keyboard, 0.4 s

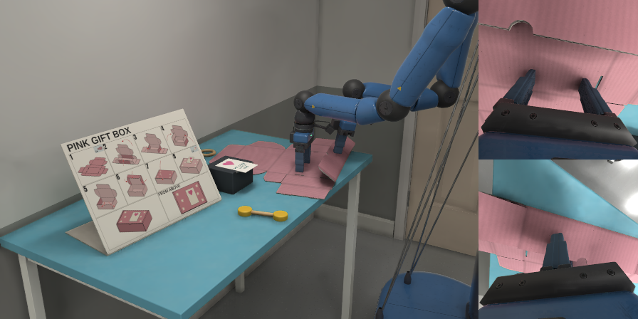R 340 654 1815, -18 98 7, 11 9 -99, 0. L 208 683 1752, -1 100 0, -35 0 -94, 80. Base. Camera 697, -1 35 94, 100 2 0

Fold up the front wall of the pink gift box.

-
